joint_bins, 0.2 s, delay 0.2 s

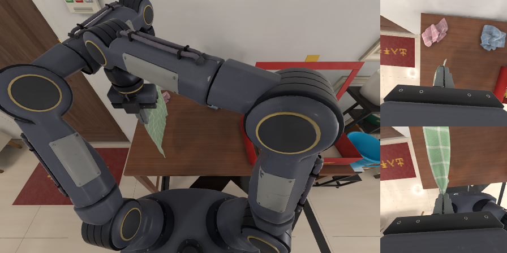R joints -59 38 0 67 -10 93 60, 323 145 300, 0 0 -100, 0 -100 0, 2. L joints -7 32 24 60 -35 90 26, 558 145 299, 17 0 -99, 1 -100 0, 1. Torso joints 427. Base. Head 0 54. Camera 45 1 650, 58 0 -81, 0 -100 0

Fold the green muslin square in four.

128 130 128 133 128 121 129 3 132 127 127 136 129 121 127 0 128 128 128 128 128 128
